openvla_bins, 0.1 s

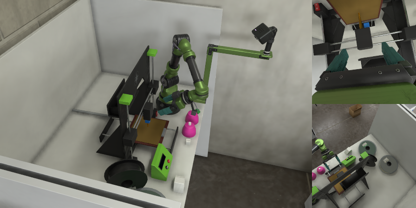R 40 10 1341, -79 30 54, -26 63 -73, 94. Camera 1930, 0 -76 -65

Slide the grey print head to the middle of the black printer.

132 126 125 128 128 128 255
